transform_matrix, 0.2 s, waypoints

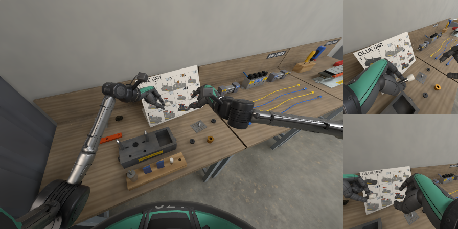R 472 -102 314, 41 52 -75, 91 -29 30, 20, tips 15 23 125, 15 71 125, 6 44 74, -10 40 66, -21 39 60. L 505 30 265, -8 -61 -79, -99 11 2, 2, tips 15 -34 124, 16 -57 126, 6 -45 67, -10 -42 59, -22 -41 54. Base. Head -2 47. Camera 82 -3 656, 68 -2 -74, -3 -100 0
right matrix: 0.060 0.912 0.406 0.472 0.804 -0.285 0.522 -0.102 0.592 0.295 -0.750 0.314; gripper: 0.020; thumb: 0.015 0.023 0.125; index: 0.015 0.071 0.125; middle: 0.006 0.044 0.074; ring: -0.010 0.040 0.066; little: -0.021 0.039 0.060
left matrix: -0.077 -0.994 -0.084 0.505 -0.787 0.112 -0.607 0.030 0.612 0.019 -0.790 0.265; gripper: 0.002; thumb: 0.015 -0.034 0.124; index: 0.016 -0.057 0.126; middle: 0.006 -0.045 0.067; ring: -0.010 -0.042 0.059; little: -0.022 -0.041 0.054
base: 0.000 0.000 0.000
head: -0.032 0.822

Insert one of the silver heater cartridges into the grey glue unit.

right matrix: 0.164 0.918 0.361 0.476 0.724 -0.360 0.588 -0.093 0.670 0.165 -0.724 0.314; thumb: 0.015 0.022 0.124; index: 0.015 0.072 0.125; middle: 0.006 0.043 0.074; ring: -0.010 0.040 0.067; little: -0.020 0.039 0.060
left matrix: -0.077 -0.993 -0.084 0.505 -0.787 0.112 -0.607 0.030 0.613 0.019 -0.790 0.265; gripper: 0.000; thumb: 0.015 -0.040 0.123; index: 0.016 -0.051 0.124; middle: 0.006 -0.045 0.066; little: -0.021 -0.041 0.053
